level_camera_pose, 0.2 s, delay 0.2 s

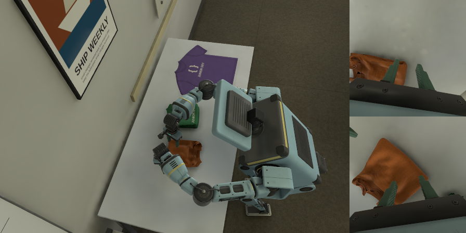R -169 1559 839, -6 99 -14, -77 4 64, 54. L -212 1556 686, -1 100 4, -100 -1 9, 42. Base. Camera 1638, -9 83 55, 99 10 0
R458890460494599486423504564054 L447889422499600504400499509042 B500500500

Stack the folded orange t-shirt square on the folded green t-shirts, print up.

R455891462494598482410502544048 L448890427500600505400499509040
